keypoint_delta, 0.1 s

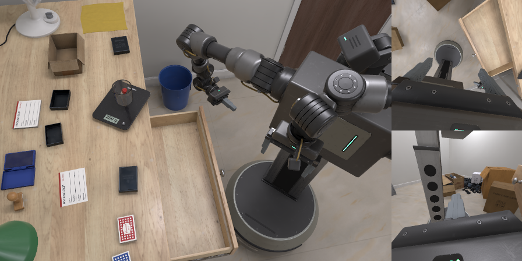R 245 1221 906, 70 4 -71, -68 -26 -68, 0. L 278 753 392, 0 100 0, -83 0 56, 110. Camera 1276, 5 84 53, 100 -5 0

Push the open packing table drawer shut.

R547536486459506462453506469 L501500500499500501499500501
